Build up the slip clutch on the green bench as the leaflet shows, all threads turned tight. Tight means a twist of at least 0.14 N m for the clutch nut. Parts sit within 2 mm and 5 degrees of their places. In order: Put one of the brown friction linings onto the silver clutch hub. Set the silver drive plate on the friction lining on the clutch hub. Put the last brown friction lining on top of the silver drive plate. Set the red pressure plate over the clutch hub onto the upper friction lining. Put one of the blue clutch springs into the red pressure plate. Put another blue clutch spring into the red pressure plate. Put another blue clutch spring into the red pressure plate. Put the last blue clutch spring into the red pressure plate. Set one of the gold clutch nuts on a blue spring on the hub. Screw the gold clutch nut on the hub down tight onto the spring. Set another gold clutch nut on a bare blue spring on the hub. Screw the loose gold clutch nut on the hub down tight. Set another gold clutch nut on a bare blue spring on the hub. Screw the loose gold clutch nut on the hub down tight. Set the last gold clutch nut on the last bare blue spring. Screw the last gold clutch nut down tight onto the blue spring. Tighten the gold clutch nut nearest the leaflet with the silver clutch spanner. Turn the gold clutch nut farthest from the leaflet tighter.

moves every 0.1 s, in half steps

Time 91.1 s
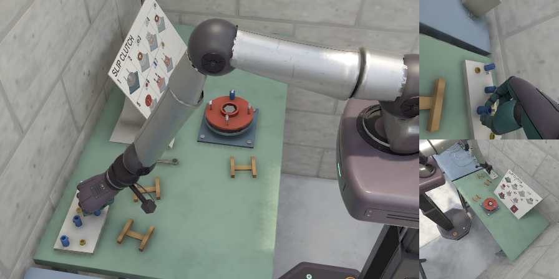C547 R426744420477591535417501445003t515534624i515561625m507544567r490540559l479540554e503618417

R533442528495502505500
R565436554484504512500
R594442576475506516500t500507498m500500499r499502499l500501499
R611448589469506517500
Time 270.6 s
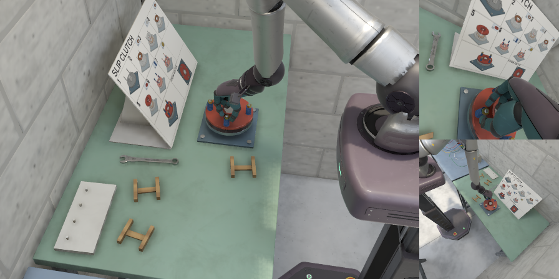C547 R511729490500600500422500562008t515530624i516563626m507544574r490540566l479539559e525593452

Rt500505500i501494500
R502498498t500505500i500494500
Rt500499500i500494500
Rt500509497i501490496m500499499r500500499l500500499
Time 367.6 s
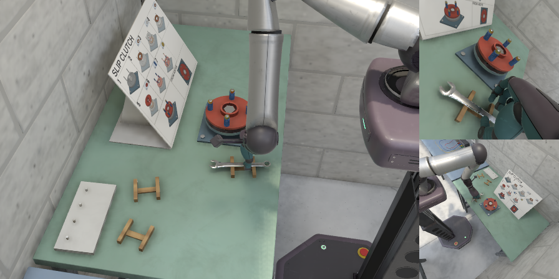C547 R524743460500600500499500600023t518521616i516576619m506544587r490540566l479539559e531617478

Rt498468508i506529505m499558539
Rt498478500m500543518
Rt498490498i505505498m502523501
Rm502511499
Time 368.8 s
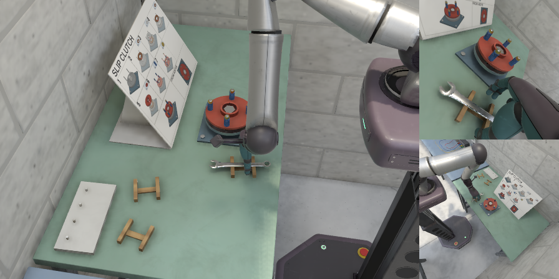C547 R524743460500600500499500600062t515510625i524587625m506586625r490540566l479539559e531617478

Rt500511500i500488500m500488500
Rt500509500i500488500m500488500
Rt500509500i500488500m500488500
Rt500501500i500498500m500498500
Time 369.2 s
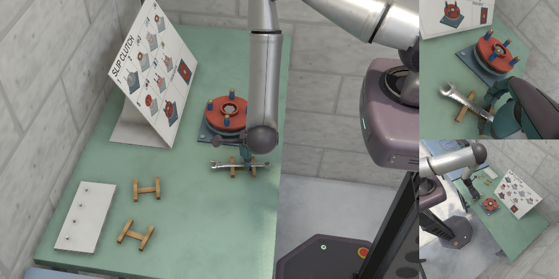C547 R524743460500600500499500600034t515522625i524572625m506572625r490540566l479539559e531617478

Rt501511497i499494499m500494498r500500498l500500499
Rt500502499i500498499m500498499r499500500l501500500
Rt501512497i499492498m500492498r500500499l501500499
Rt500498501i500499500m500500501r500500501l500500501
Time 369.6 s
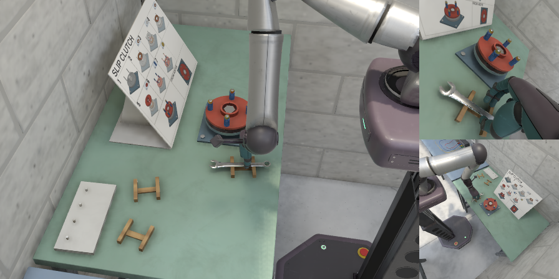C547 R524743460500600500499500600023t515529623i523568624m506567624r490540565l479539559e531617478

Rt500504499i500498500m500498500r500501500l500500499
Rt499495502i501502502m500502502r500500501l500500501
Rt500503500i500500501m500498500r500500499l501500500
Rt500496502i500501501m500502501r500500501l500500501
Rt500497501m500501500
Rr500500501
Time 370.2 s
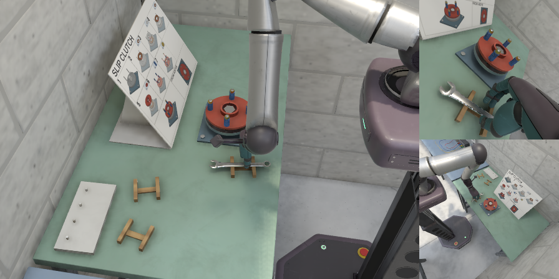C547 R524743460500600500499500600024t515528625i524567626m506567625r490540566l479539560e531617478

Rt500498500
hold
R502502499
R500510500504502500500
R499520498508504498500
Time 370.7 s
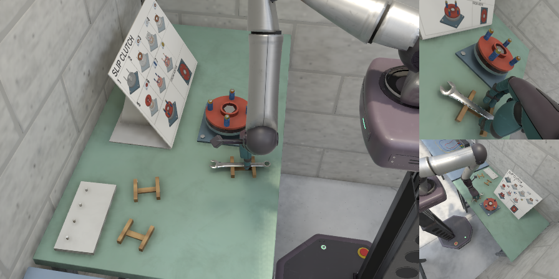C547 R524744460500600500499500600026t515526625i524568626m506567625r490540566l478539560e530618477

R499524498509504500500
R499520498509504500500
R500514500
R500506500
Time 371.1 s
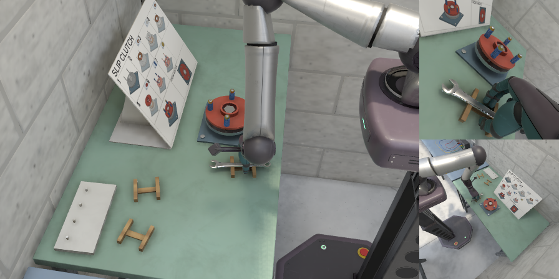C547 R524748460500600506501494600026t515526625i524568626m506567625r490540566l478539560e528623474

hold
hold
Rt500506500i500494500m500495500
hold
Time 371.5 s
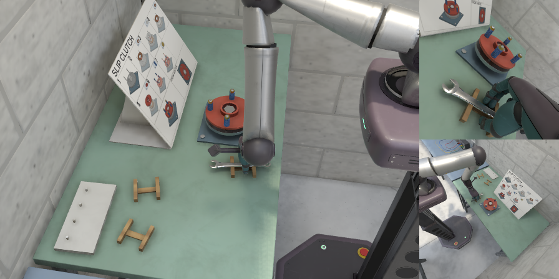C547 R523748460500600506501494600021t515529625i524565626m506565625r490540566l478539560e528623474

Ri500493500m500495500
Rt500505500i500493500m500495500
Rt500505500i500493500m500495500
Rt500505500i500493499m500495500
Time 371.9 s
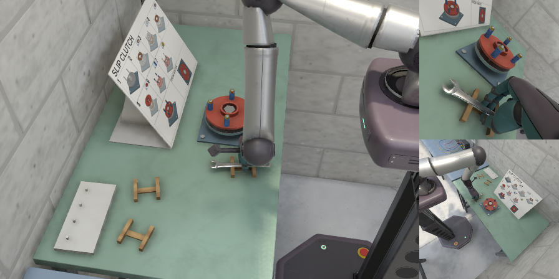C547 R523748460500600506501494600010t515533625i524558627m506559626r490540566l478539560e528623474

Rt500500499i500498499m500494500
Rt501512496i499493497m500495497r500500499l501500499
Rt502524491i497488496m499492495r500500497l501500497
Rt504532486i497485494m499489493
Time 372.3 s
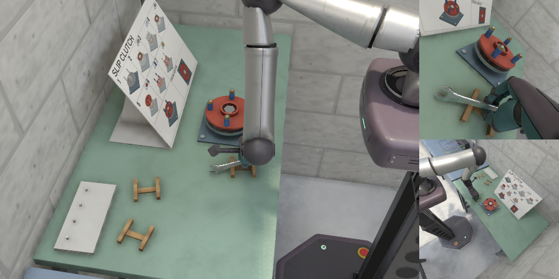C547 R523748460500600506501494600000t516545621i523551624m506553623r490540564l479539558e528623474

R503498501t503521490r500500497
Rt503517491i497489495m499492496r500500497l501500498
Ri497489495l501500498
Rr500500497l500500498
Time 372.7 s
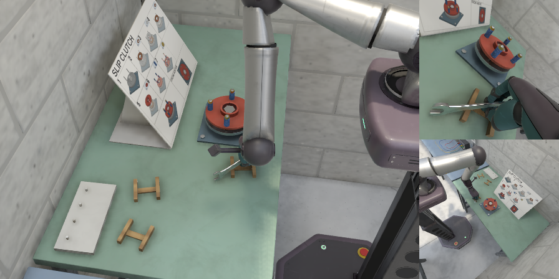C547 R524748460500600506501494600000t515549620i522550624m505552622r490540561l479539556e528623474

Rm500492496r500500497l500500498
Rl500500498
Rt503512495i497492497m501494498r500501497l500501498
Rt502507498i498495498m501496499l500501498
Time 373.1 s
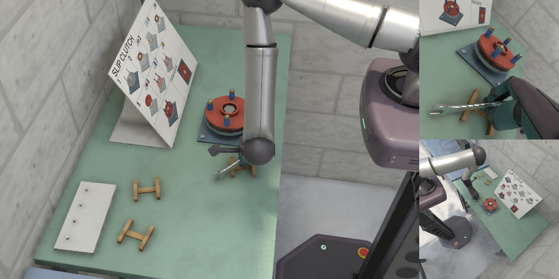C547 R524748460500600506501494600000t515550620i524549624m505552623r490540558l479540553e528623474

R502494499t501500501i498498499m501499500l500501498
R502490499t501501500i499497499m500498499r499501499
R503484501l500501499
R503480501m500497499r500501499
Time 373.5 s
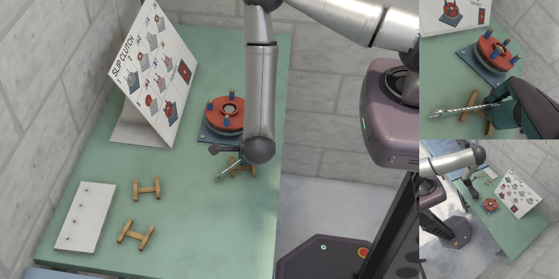C547 R524746460500600506501494600000t515548621i524550624m506552623r490541557l478541551e528622474

R503474501r500502499
R503472501t501504498i498495498
R503472501t501507497i498494498m500495498
R501476502t502510496i497492497m500494497e508484507
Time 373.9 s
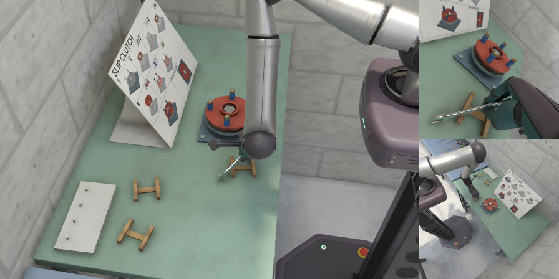C547 R524742460500600506501494600000t515548621i523550624m506552624r490543556l478541551e529618474

R500484500t502512494i497491496m500493496
R502490499t503515493i497490495m499492496
Rt503517491i497489494m499491495
hold
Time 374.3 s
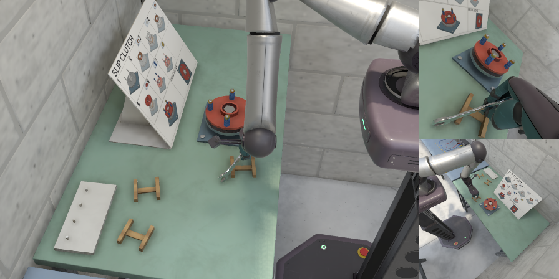C547 R524740460500600506501494600000t515549620i522549624m506551623r490543556l478541551e530616475

Rt503517491i498489495m500491495
hold
Ri497489495
R501500502502500499500m499490495
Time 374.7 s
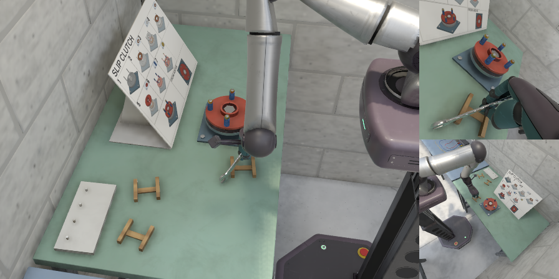C547 R524740460500600506501494600000t516550620i524547624m507551623r490543556l478541551e530616475

R501502502508500498500i495491496
R503504501515500500500t503517491
R502504499522500501500i497489495
R504506498524500500500
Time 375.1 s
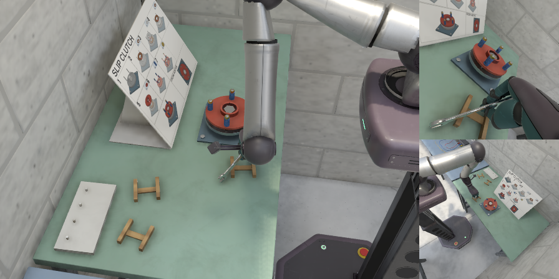C547 R524741460501599515501485599000t517550620i525547624m508551624r490543556l478541551e527619471

R502506499524500500500
R502506499524500500500
R502506499524500500500
R502506499524500500500
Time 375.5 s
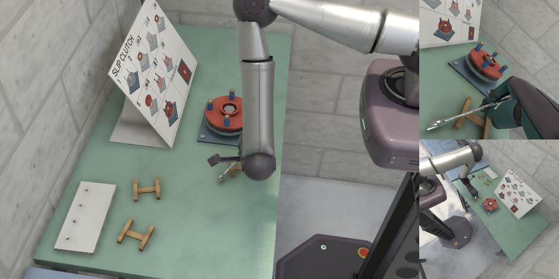C547 R524742461501596529501471596000t517550620i525546624m508551624r490543556l478541551e524624463

R502506499526500499500t502518491
R503506501526500499500
R503506501524500500500
R503506501521500502500
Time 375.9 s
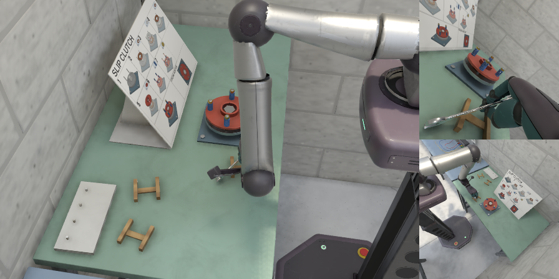C547 R524743461501590543501457590000t517550621i525547624m508551624r490543556l478541551e521631455

R503502501513498500500m497489494
hold
R501498502503500501500
hold
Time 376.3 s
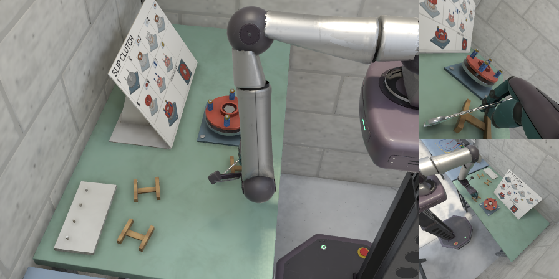C547 R524743461501588547501453588000t517550621i525547624m508551624r490543556l478541551e521633452

hold
hold
R503504501
R503508501
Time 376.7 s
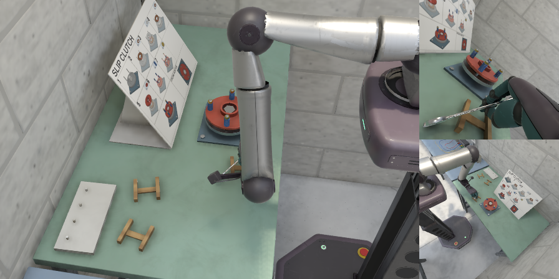C547 R523744461501588547501453588000t517550621i525547624m508551624r490543556l478541551e521634452

R503512501
R503512501
R503510501
R503508501
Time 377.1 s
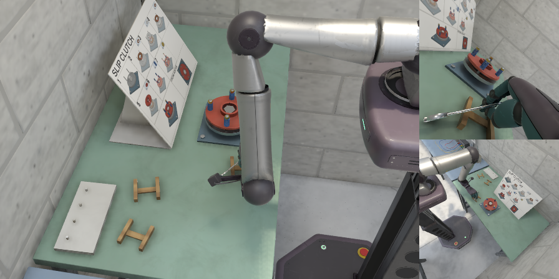C547 R524746461501588547501453588000t517550621i525546624m508551624r490543556l478541551e521635451

hold
hold
hold
Rt501513493i496492496m498492496
Rt500505498i498498499m499497499
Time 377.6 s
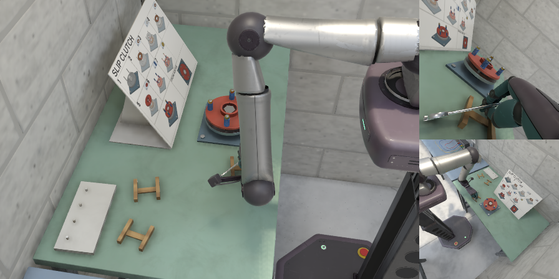C547 R524746461501588547501453588000t517550621i525546624m507551624r490543556l478541551e521636451

Rt500499500i500501500m500501500
Rt500496501i501504501m501503500
Rt500494500i502507501m501505499
Rt500481503i501518501m501514501r500498504l500500503
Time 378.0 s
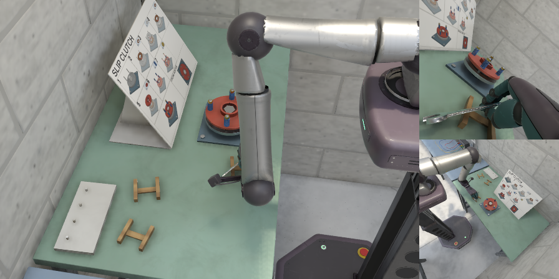C547 R524746461501588547501453588000t517550620i526549624m507553624r490543556l478541551e521636451

Rt499471504i501522501m501519501r500499503l500499503
Rt499473504i499518500m500517501r500498507l501498506
Rt499477501i498513500m498511500r500500504l500499503
Rt499483501i497507500m498506501r500500504l500500503
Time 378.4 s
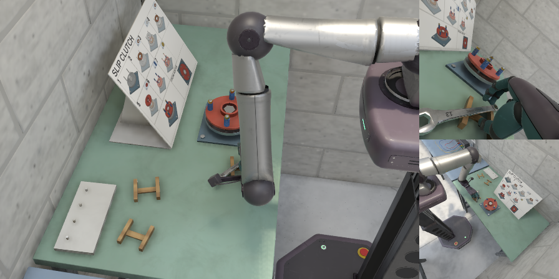C547 R524746461501588547501453588032t516525624i527571625m508572625r490541561l478540556e521636451

R501500502t499495500r500500502l500500502
Rr500500502
hold
Rt500498501r500500502l501500501
Rr500499501
Rt500497501r500499501
Rl500499501
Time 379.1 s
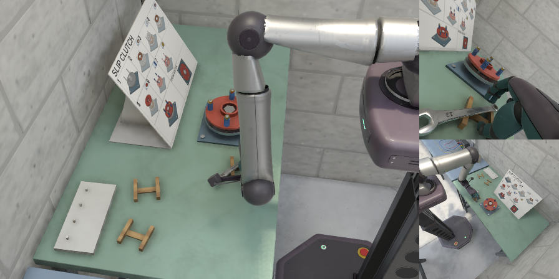C547 R523746461501588547501453588043t515518624i524576625m506577626r490541566l479540559e521636451

hold
hold
R501478502491498500500t500504500i500495500m500495500
R500456504482494499500e508438542
R497434512478486499500t500505500m500494500
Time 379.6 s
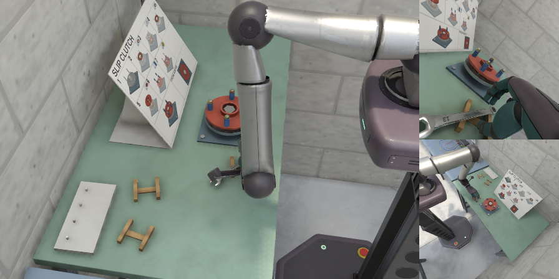C547 R523743461500590543500457590037t515520625i524573625m506573626r490540566l478539560e521631454

R495426522478478499500t500505500i500496500m500495500
R488424532479470498500t500503499i499499500m500498499
R486422542481464498500t501511497i499494499m500495498r500500498l500501498
R483428550483462497500t500503499i500499500m500498499r499500500l501500500
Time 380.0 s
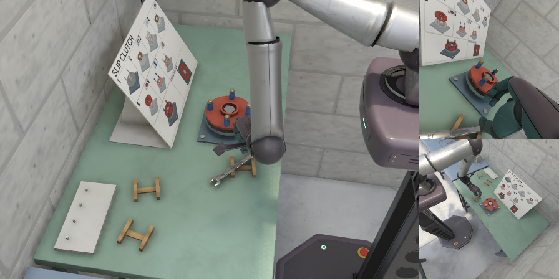C547 R520729466495595530482470594024t516529623i523568625m506567624r490540565l478539559e526613463

R482436557483460497500t500508498i500496499m500495499r500500498l501500498
R478452563484462494500t499494502i500502501m500502501r500500501l500500501e564410563
R477468570483462492500t500500501i500499500m500499500
R474484573483462492500t500495502i500502501m500503501
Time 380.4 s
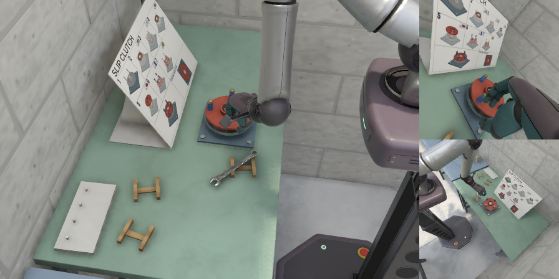C547 R517722475493598520463479590025t515527624i524568625m506567625r490540565l478539559e536597474

R476494573484462494500
R480502562486466493500i500501500
R486506551489472494500
R489514534
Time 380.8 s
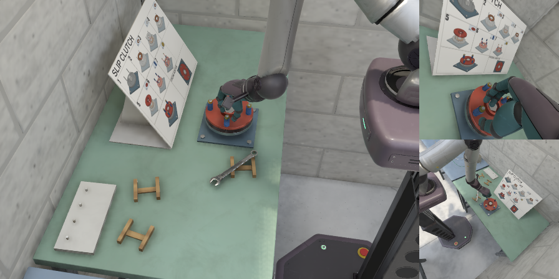C547 R513722487494599509443489581027t515526625i524568625m506568625r490540566l478539559e545590482

R493520523497492499500
R497518512
hold
hold
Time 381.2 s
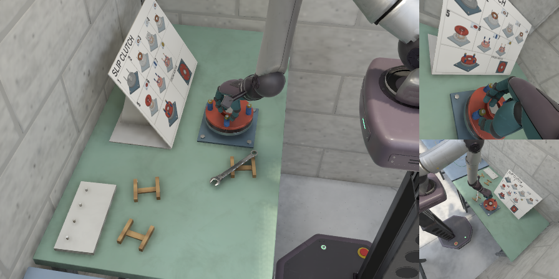C547 R512725489494599508441490580027t515526625i524568625m506568625r490540566l478539559e545592485

R504500498
hold
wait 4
R502506499
R502512499501502502500
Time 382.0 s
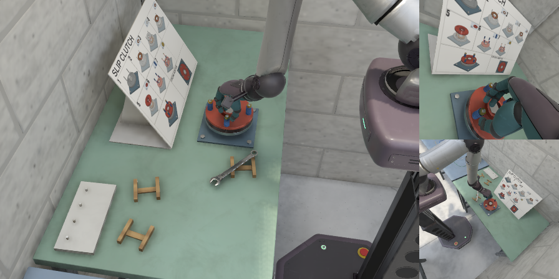C547 R512725489494599508441490580027t515526625i524568625m506568625r490540566l478539559e545592485

R502516499
R500516500
R502514499
R502510499
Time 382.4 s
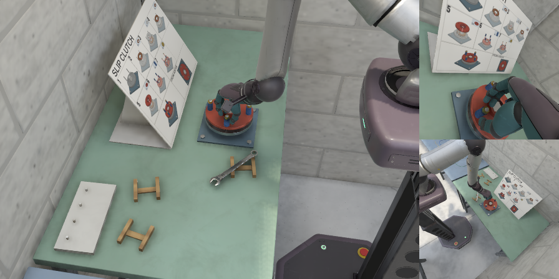C547 R512728489494599509442489581027t515526625i524568625m506568625r490540566l478539559e544596485

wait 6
R502500499
hold
hold
Rt500506499i500496500m500496500
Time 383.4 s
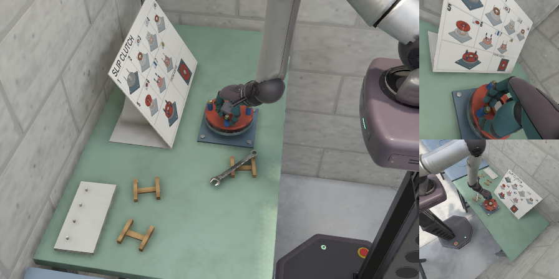C547 R512729489494599509442489581027t515526625i524568625m506568625r490540566l478539559e543597486

hold
Rt500506500i500496500m500496500
Ri500496500m500496500
Rt500503500i500496500m500496500
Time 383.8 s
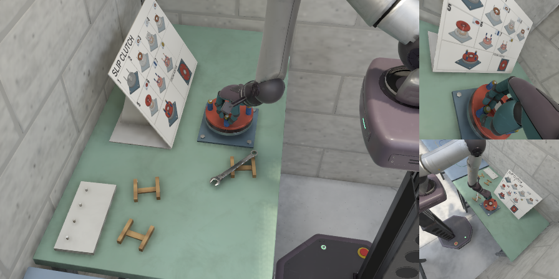C547 R512729489494599509442489581016t515532624i524563625m506563625r490540566l478539559e543597486

Rt500504500i500496500m500495500
Rt500504500i500495500m500495500
Rt500499500i500495500m500495500
Rt500505498i500498499m500498499
Rt501517494i499494497m500494496r500500498l501500498
Rt503528489i498489495m499490494r500500497
